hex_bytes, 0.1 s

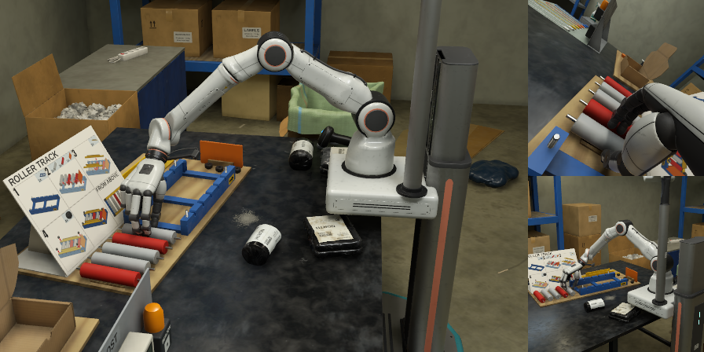R -336 922 1643, -6 98 -21, -30 -22 -93, 40, tips 21 36 177, 34 97 178, 9 97 178, -14 57 94, -31 56 85. Base. Camera 977, 0 42 91, 100 0 0

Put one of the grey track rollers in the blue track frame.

8017F8823800800800B43800800800800800800800800800800800800800800800800800800
